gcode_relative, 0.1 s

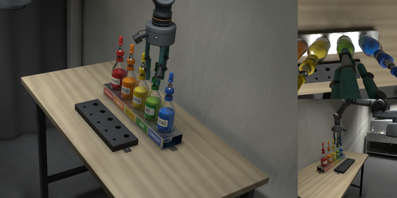R 659 -133 213, 1 0 -100, 64 -77 0, 44. Camera -137 -1221 883, 51 71 -49, 84 -54 9

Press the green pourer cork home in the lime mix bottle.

G91 G1 X-0.6 Y0.8 Z9.1
